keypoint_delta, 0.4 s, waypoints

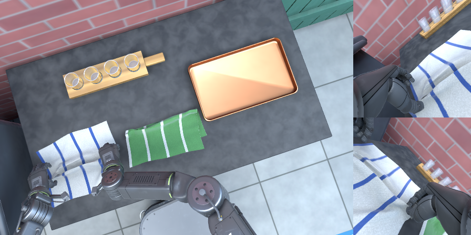R -238 1097 -38, -2 100 2, -43 -3 90, 0, tips 13 36 102, 17 46 106, 4 48 104, -11 41 103, -23 43 92. L -437 1078 -108, 0 100 1, 44 1 -90, 46, tips 12 -10 105, 17 -69 106, 3 -69 105, -11 -70 102, -23 -71 92. Base. Camera 1125, 0 100 9, 100 0 0

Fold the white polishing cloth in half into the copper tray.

R500508499t501507497i499489496m500498499r500500500l500500500 L501501496502499495498500503t500500500i500500500r500500499l500500500 B500500500
